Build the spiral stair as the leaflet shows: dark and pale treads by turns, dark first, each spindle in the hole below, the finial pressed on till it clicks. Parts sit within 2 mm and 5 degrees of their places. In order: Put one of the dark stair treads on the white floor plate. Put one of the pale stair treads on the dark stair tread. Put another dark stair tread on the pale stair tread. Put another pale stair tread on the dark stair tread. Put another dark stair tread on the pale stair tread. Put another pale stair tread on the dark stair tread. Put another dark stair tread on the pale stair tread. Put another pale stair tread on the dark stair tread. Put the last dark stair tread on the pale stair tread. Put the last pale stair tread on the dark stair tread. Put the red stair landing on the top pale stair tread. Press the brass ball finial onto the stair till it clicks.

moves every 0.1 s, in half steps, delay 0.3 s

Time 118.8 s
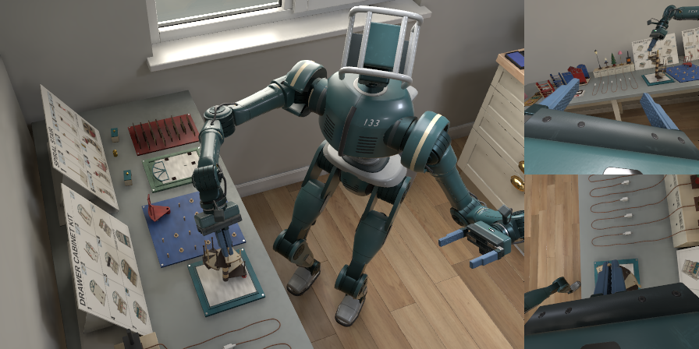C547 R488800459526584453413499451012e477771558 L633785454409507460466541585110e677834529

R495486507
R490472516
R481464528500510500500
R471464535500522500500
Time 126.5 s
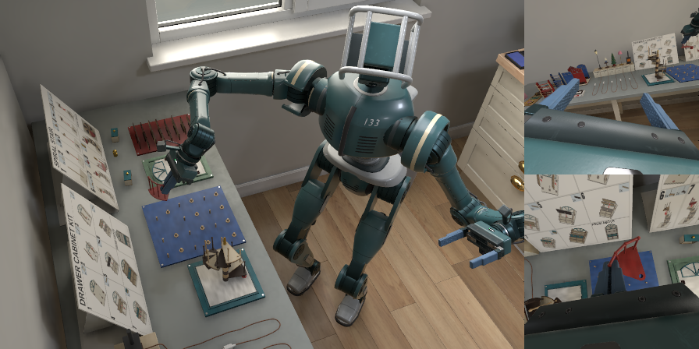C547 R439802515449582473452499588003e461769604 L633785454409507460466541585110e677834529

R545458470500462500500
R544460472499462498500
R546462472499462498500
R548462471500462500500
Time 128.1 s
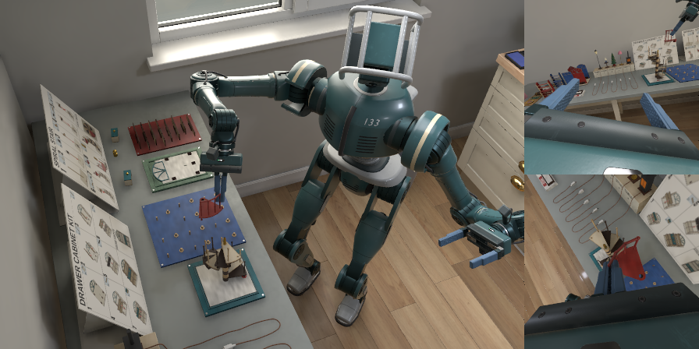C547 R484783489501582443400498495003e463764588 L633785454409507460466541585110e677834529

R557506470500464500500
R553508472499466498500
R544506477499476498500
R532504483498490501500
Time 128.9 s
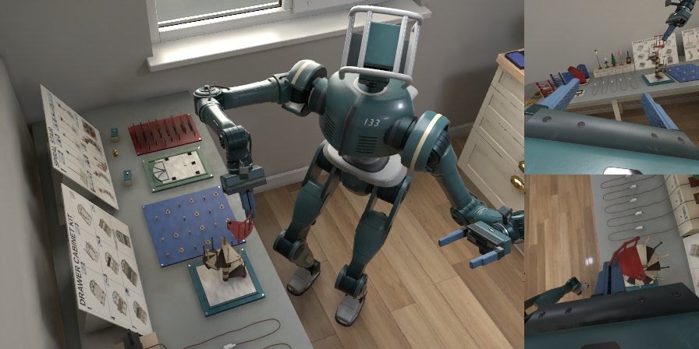C547 R504786478523582447409498458003e468766574 L633785454409507460466541585110e677834530

R497500499500500500507
R493500490
R486502482
R484502477499500498507
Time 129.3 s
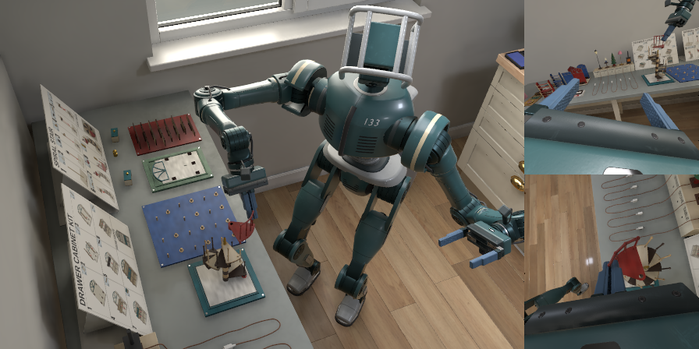C547 R504786478523582447409499458003e468766574 L633785454409507460466541585110e677834530

R484502477
R488504481
R491508487
R494514492
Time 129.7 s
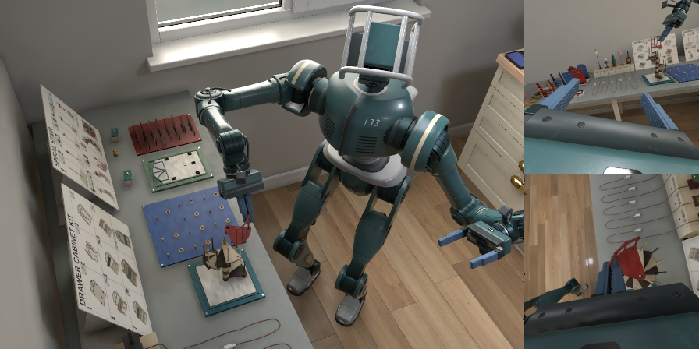C547 R500786474524581447409499458003e469767572 L633785454409507460466541585110e677834530

R498518496
R500522500
R502524504
R500518513
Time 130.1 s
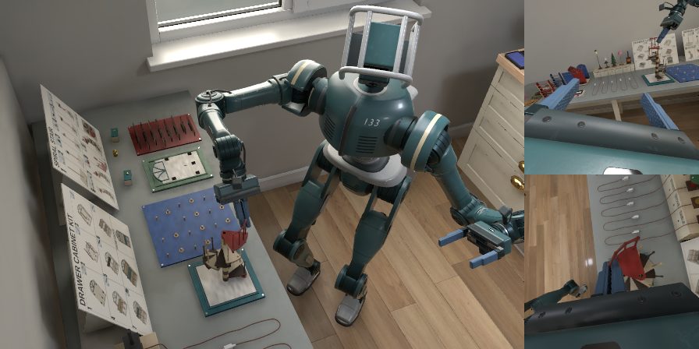C547 R499789472524581447409499458003e469768571 L633785454409507460466541585110e677834530

R499510521502500499500
R499506519
R498510513
hold
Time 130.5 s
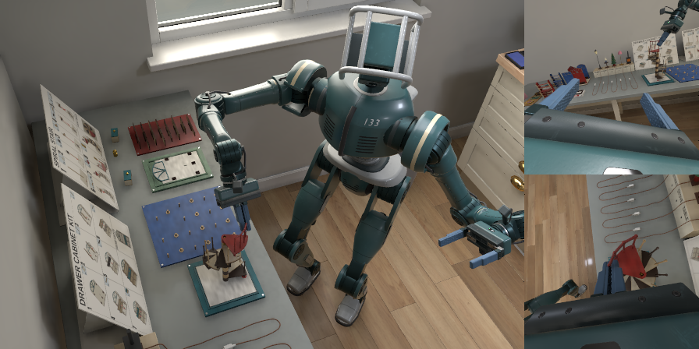C547 R499793474524582447409499458003e468770573 L633785454409507460466541585110e677834529

hold
hold
R500502500
R501504502497500499500
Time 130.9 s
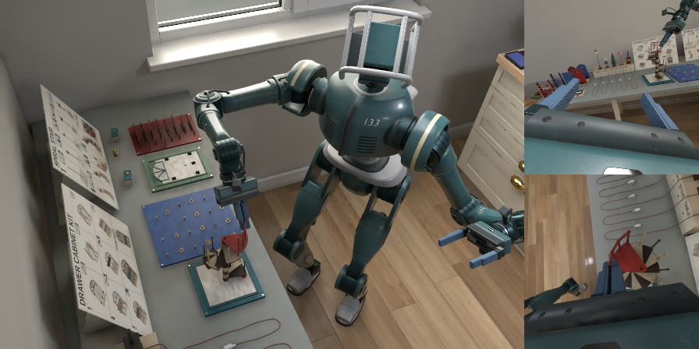C547 R499794476524582448409500458003e467771575 L633785454409507460466541585110e677834530

R499508503
R500508500
R502506499
R502504499503500501500
R502502499504500503500
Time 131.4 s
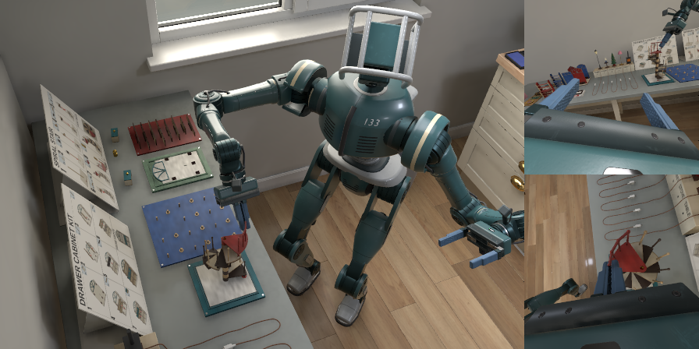C547 R499795476524581447409500458003e467772575 L633785454409507460466541585110e677834530

hold
hold
R501500497500502500500
hold
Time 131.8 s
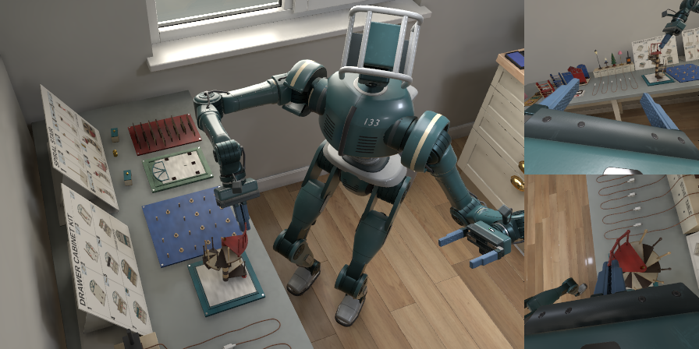C547 R499796476523582448409499458003e467771575 L633785454409507460466541585110e677834530

hold
hold
R500500500500502500500e498494501
R500500500500504500500e500492500
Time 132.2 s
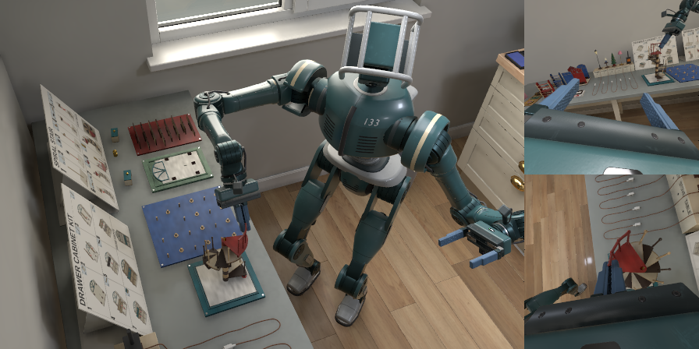C547 R499796476523582448409499459003e468771574 L633785454409507460466541585110e677834530

R501500497500504500500e500496500
R501500497500504500500e501498497
hold
hold
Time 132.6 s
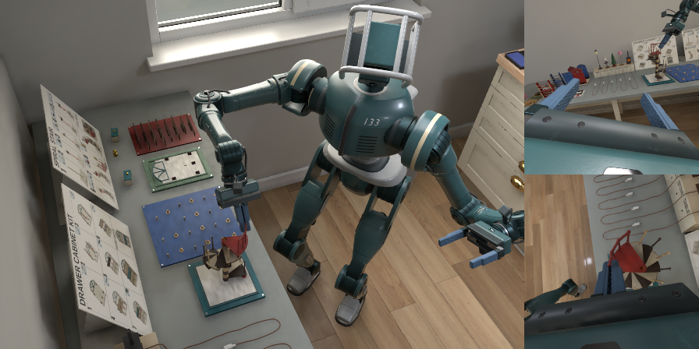C547 R499796476522582447408499461003e467770574 L633785454409507460466541585110e677834530

hold
R500500500500500500512
hold
hold
hold
